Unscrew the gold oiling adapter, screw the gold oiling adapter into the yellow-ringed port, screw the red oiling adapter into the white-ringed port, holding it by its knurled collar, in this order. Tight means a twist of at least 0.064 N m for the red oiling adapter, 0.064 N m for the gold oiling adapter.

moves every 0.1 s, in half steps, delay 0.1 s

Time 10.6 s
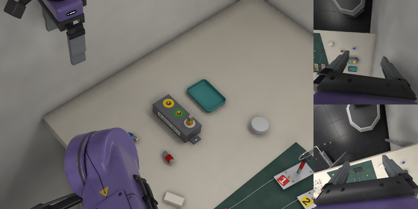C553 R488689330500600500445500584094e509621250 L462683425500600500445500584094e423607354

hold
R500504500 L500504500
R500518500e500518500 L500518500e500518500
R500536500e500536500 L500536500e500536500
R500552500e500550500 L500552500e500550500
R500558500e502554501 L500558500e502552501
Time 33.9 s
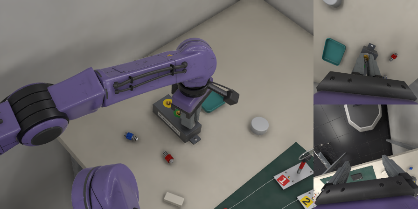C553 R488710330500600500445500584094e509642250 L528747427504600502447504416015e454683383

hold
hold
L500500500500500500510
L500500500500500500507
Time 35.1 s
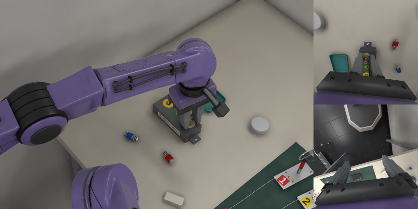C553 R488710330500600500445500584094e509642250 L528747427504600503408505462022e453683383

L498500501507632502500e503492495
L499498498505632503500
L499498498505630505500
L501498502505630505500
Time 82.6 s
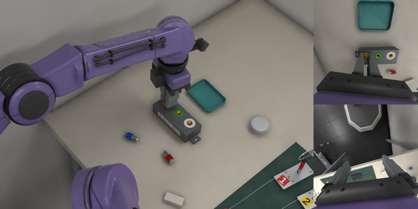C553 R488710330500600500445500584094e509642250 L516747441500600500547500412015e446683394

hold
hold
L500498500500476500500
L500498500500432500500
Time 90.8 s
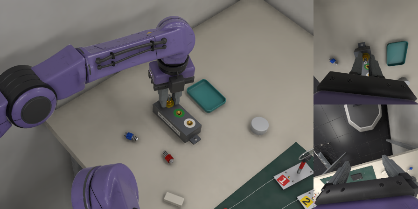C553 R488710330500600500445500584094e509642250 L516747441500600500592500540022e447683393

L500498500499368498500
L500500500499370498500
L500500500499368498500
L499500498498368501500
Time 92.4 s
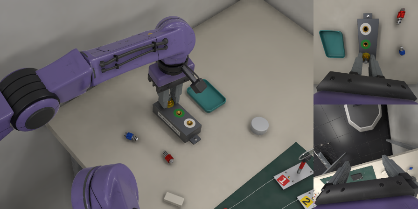C553 R488710330500600500445500584094e509642250 L516747441500600501419500442022e449683391

L500500500499416498500
L500500500500460500500
L500500500500490500500
hold
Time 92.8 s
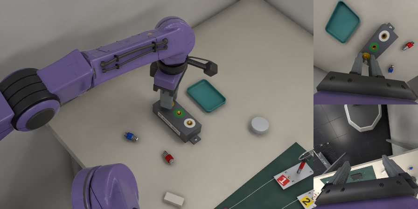C553 R488710330500600500445500584094e509642250 L516747441501600500464501407022e449682390

hold
L500498500500500500489
hold
hold
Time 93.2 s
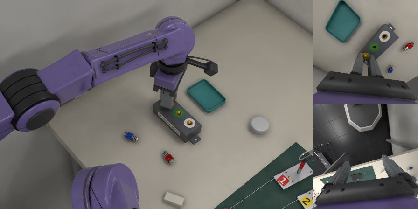C553 R488710330500600500445500584094e509642250 L516747441501600500464501407015e449682390

hold
L500500500500508500495
L500500500500546500500
L500500500500590500500
L500500500500622500500
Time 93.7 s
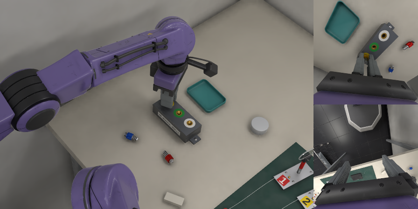C553 R488710330500600500445500584094e509642250 L516747441500600500456500410015e449683390

L500500500500630500500
L500500500500632500500
L500500500500630500500
L500500500502632499500
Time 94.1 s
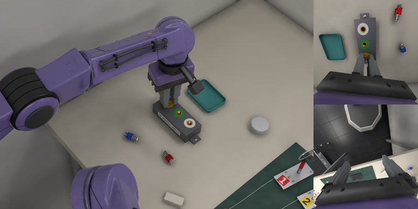C553 R488710330500600500445500584094e509642250 L516747441501600500405501468015e448683391

L500500500502632499500e503494495
L500500500502632501500
L500500500501632502500
L500500500501630502500
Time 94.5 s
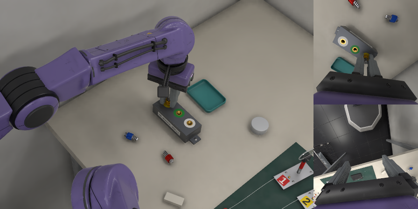C553 R488710330500600500445500584094e509642250 L516747441501600500413501549015e449682391

L500500500500630500500
L500500500502632499500
L500500500502632499500
L500500500500632500500
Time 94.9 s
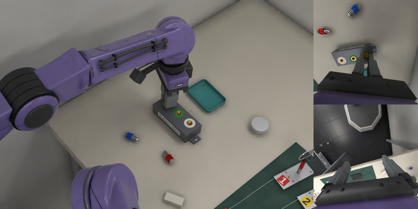C553 R488710330500600500445500584094e509642250 L516747441501600500477500597015e448683392

L500500500500630500500
L500500500500632500500
L500500500502632499500
L500500500502632499500
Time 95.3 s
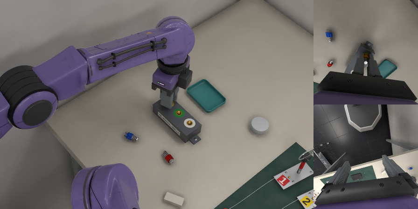C553 R488710330500600500445500584094e509642250 L516747441501600500557500582015e448683392

L500500500502630499500
L500500500500630500500
L500498500501632502500
L500498500502632499500
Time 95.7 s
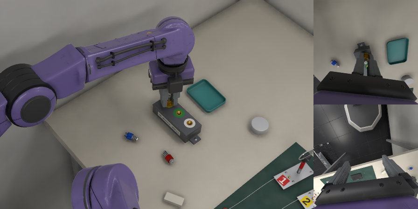C553 R488710330500600500445500584094e509642250 L516747441500600500599500513015e447683393

L500500500502632499500
L500500500500632500500
L500500500500624500500
L500500500500584500500
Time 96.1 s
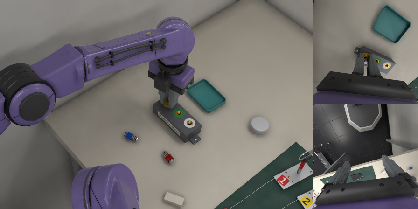C553 R488710330500600500445500584094e509642250 L516747441500600500576500435015e447683394

L500500500500540500500
hold
hold
hold
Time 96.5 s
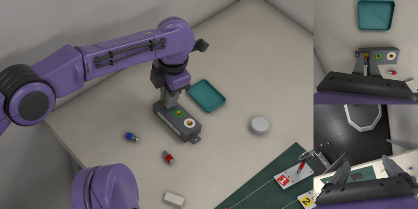C553 R488710330500600500445500584094e509642250 L516747441500600500546500411015e446684394

L500498500500500500510
L500498500500500500507
hold
hold
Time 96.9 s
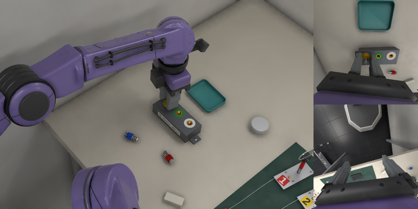C553 R488710330500600500445500584094e509642250 L516747441500600500546500411025e446684394

L500500500500474500500
L500500500500430500500
L500502500500392500500
L500500500500374500500
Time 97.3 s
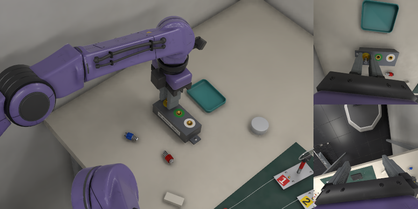C553 R488710330500600500445500584094e509642250 L516747441500600500561500420022e447684394

L500500500500370500500
L499500498500368500500
L499500498500368500500
L499500498500368500500
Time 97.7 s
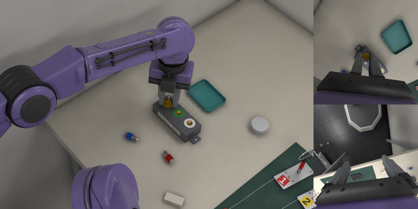C553 R488710330500600500445500584094e509642250 L516747441500600500599500489022e447684393

L500498500500370500500
L500498500500370500500
L498498501499368498500
L498500501499368498500
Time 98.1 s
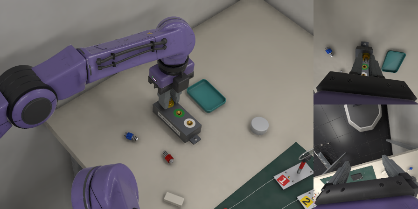C553 R488710330500600500445500584094e509642250 L516747441500600500575500567022e447683393

L500500500500368500500
L500500500498370501500
L500500500498370501500
L500500500499368498500
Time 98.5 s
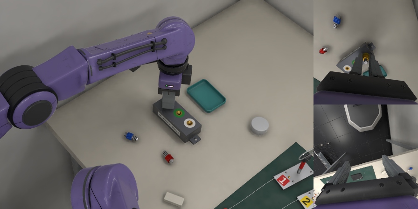C553 R488710330500600500445500584094e509642250 L516747441500600500501500600022e448683392

L499500498500368500500
L500498500500368500500
L500500500498370501500
L500500500499370498500
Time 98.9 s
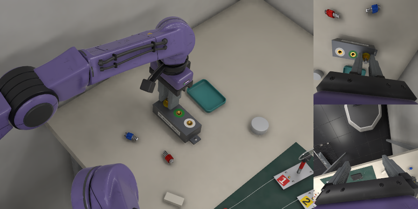C553 R488710330500600500445500584094e509642250 L516747441500600500426500567022e448683391

L500500500500368500500
L499498498500368500500
L500500500500368500500
L500500500499370498500
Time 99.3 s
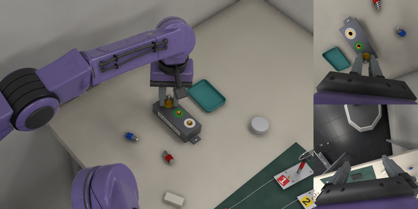C553 R488710330500600500445500584094e509642250 L516747441500600500400500490022e449683391

L499500502499370498500
L500498500499368498500
L500500500500392500500
L501500498500438500500
